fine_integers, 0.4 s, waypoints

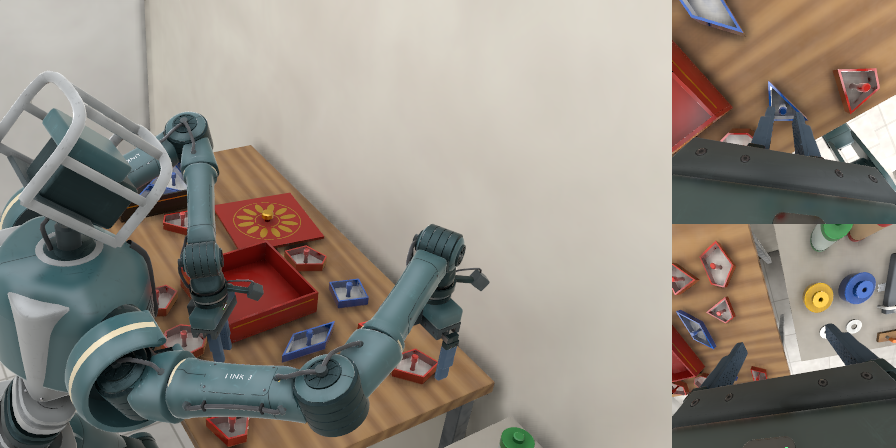R 499 -334 241, 0 1 -100, 0 -100 -1, 110. L 279 -35 79, 13 -13 -98, -72 -70 -1, 26. Base. Camera -192 -1029 1103, 48 68 -55, 85 -53 9
49884,-33384,24076,-31362,-28,-70,11000,27903,-3455,7928,28250,-11920,2660,2573,0,0,0

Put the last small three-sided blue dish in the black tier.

49863,-33388,24083,-31359,-26,-69,11000,27722,-3232,3600,28158,-12034,2629,2573,3,7,0
